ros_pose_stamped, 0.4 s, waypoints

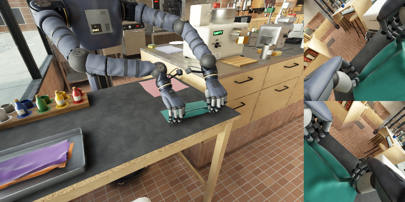R 633 65 15, 3 -1 -100, 99 -10 3, 3, tips 16 39 123, 21 56 125, 4 58 125, -13 54 122, -28 56 109. L 687 235 15, 3 -1 -100, -88 47 -3, 3, tips 16 -40 122, 21 -56 124, 4 -59 124, -13 -55 121, -28 -58 109. Base. Camera 1002 -326 422, -70 50 -51, 61 79 -6
right_pose: {position: {x: 0.6328, y: 0.0647, z: 0.0148}, orientation: {x: 0.743, y: 0.669, z: 0.007, w: 0.011}}
right_gripper: {position: 0.0030}
right_thumb: {thumb_x: 0.0156, thumb_y: 0.0391, thumb_z: 0.1229}
right_index: {index_x: 0.0211, index_y: 0.0560, index_z: 0.1246}
right_middle: {middle_x: 0.0040, middle_y: 0.0583, middle_z: 0.1250}
right_ring: {ring_x: -0.0128, ring_y: 0.0541, ring_z: 0.1219}
right_little: {little_x: -0.0280, little_y: 0.0563, little_z: 0.1093}
left_pose: {position: {x: 0.6872, y: 0.2348, z: 0.0150}, orientation: {x: -0.514, y: 0.858, z: -0.009, w: 0.009}}
left_gripper: {position: 0.0026}
left_thumb: {thumb_x: 0.0157, thumb_y: -0.0401, thumb_z: 0.1222}
left_index: {index_x: 0.0209, index_y: -0.0563, index_z: 0.1240}
left_middle: {middle_x: 0.0043, middle_y: -0.0592, middle_z: 0.1243}
left_ring: {ring_x: -0.0127, ring_y: -0.0551, ring_z: 0.1213}
left_little: {little_x: -0.0280, little_y: -0.0577, little_z: 0.1093}
base: {forward: 0.0000, left: 0.0000, turn_left: 0.000}

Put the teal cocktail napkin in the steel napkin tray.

right_pose: {position: {x: 0.6321, y: 0.0642, z: 0.0158}, orientation: {x: 0.743, y: 0.669, z: 0.007, w: 0.011}}
right_gripper: {position: 0.0000}
right_thumb: {thumb_x: 0.0157, thumb_y: 0.0448, thumb_z: 0.1215}
right_index: {index_x: 0.0211, index_y: 0.0519, index_z: 0.1237}
right_middle: {middle_x: 0.0040, middle_y: 0.0552, middle_z: 0.1241}
right_ring: {ring_x: -0.0128, ring_y: 0.0519, ring_z: 0.1219}
right_little: {little_x: -0.0270, little_y: 0.0541, little_z: 0.1093}
left_pose: {position: {x: 0.6863, y: 0.2359, z: 0.0159}, orientation: {x: -0.514, y: 0.858, z: -0.009, w: 0.009}}
left_gripper: {position: 0.0002}
left_thumb: {thumb_x: 0.0157, thumb_y: -0.0427, thumb_z: 0.1213}
left_index: {index_x: 0.0209, index_y: -0.0533, index_z: 0.1240}
left_middle: {middle_x: 0.0043, middle_y: -0.0575, middle_z: 0.1244}
left_ring: {ring_x: -0.0127, ring_y: -0.0536, ring_z: 0.1215}
left_little: {little_x: -0.0273, little_y: -0.0562, little_z: 0.1093}
